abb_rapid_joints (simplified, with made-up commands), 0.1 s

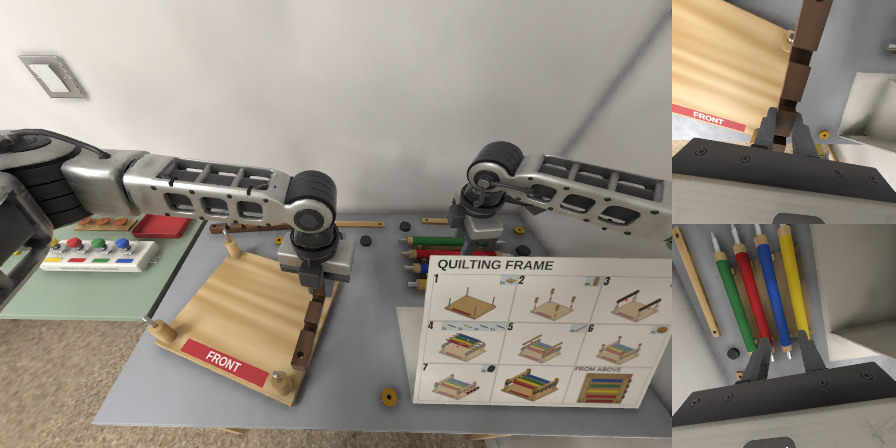R joints 74 53 -83 103 -112 90 142, 461 -283 161, 10 -18 -98, -99 3 -11, 38. L joints 86 22 -98 112 82 -82 79, 348 28 165, 1 -1 -100, -21 -98 1, 21. Torso joints 465. Base. Head 0 45. Camera 121 0 561, 71 0 -71, 0 -100 0
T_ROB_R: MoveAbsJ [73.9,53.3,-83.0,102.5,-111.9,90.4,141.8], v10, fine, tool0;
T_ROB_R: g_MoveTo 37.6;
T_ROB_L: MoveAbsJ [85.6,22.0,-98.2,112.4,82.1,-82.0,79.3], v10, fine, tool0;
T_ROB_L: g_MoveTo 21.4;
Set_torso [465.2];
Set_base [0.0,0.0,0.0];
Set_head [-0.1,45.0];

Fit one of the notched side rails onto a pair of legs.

T_ROB_R: MoveAbsJ [74.2,53.4,-82.9,102.6,-111.6,90.8,141.7], v40, fine, tool0;
T_ROB_L: MoveAbsJ [88.0,27.2,-99.1,118.7,83.3,-81.6,73.7], v300, fine, tool0;
T_ROB_L: g_MoveTo 0.0;
Set_torso [462.0];
Set_base [-0.2,0.0,0.0];
